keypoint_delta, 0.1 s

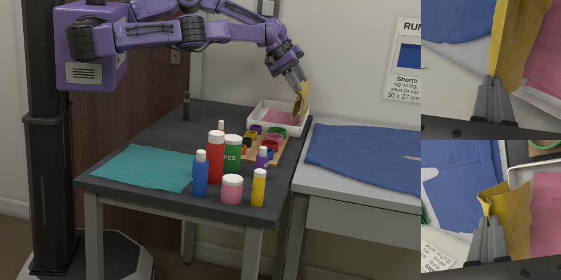R 321 360 1555, 58 79 -18, -76 61 23, 2. L 371 360 1721, 58 79 -18, -76 61 23, 2. Base. Camera 517, 2 34 94, 100 -7 0

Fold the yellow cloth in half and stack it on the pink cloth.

R501521500498501501505496499 L500521499507495500500501503 B500500500
